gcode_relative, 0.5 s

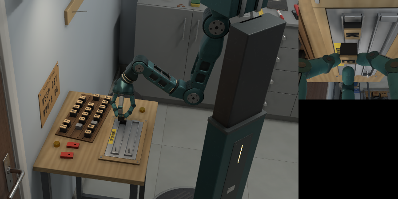R 264 302 80, -31 31 -90, -93 -30 22, 17, tips 0 -21 152, 19 11 152, -7 4 148. Base. Camera -946 1174 1239, 62 -53 -58, -61 -79 7

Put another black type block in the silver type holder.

G91 G1 X-3.7 Y-0.7 Z-16.5 A0.0 B0.0 C0.0 S2.5
